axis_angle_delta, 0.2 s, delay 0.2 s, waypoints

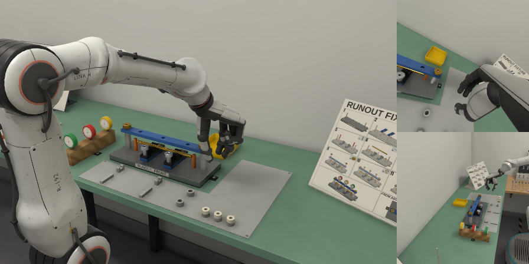R 562 -55 135, 0 0 -100, 95 -30 0, 28, tips 21 42 177, 34 91 178, 9 91 178, -14 57 94, -30 56 84. Base. Camera -307 -487 651, 79 45 -42, 49 -87 0

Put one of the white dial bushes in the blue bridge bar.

position: -4.6 -4.7 -1.1; rotation: 0.00 0.02 1.00 12.6; gripper: 2.8; thumb: 0.1 -0.1 0.0; index: 0.0 0.0 0.1; middle: 0.0 0.0 0.0; ring: 0.0 0.0 0.0; little: 0.0 0.0 0.0
base: 0.0 0.0 0.0
